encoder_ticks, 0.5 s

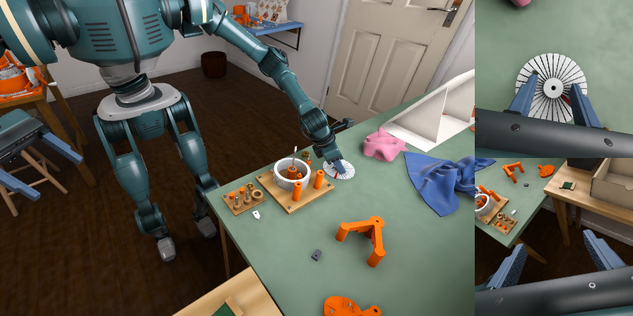R joints -4 81 -1 134 -103 43 5, 417 -237 283, 58 50 -64, 65 -76 -1, 81. L joints 30 46 -43 75 -159 70 83, 521 475 22, 30 46 -84, 84 -54 1, 46. Torso joints 413. Base. Camera 849 -111 570, -65 38 -65, 53 85 -3
2004,2964,2034,3575,871,2536,2101,81,2388,2574,1560,2902,240,2846,2991,46,413,0,0,2048

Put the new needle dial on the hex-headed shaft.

2007,2963,2031,3574,871,2537,2101,81,2388,2574,1561,2900,241,2843,2991,7,413,0,0,2048
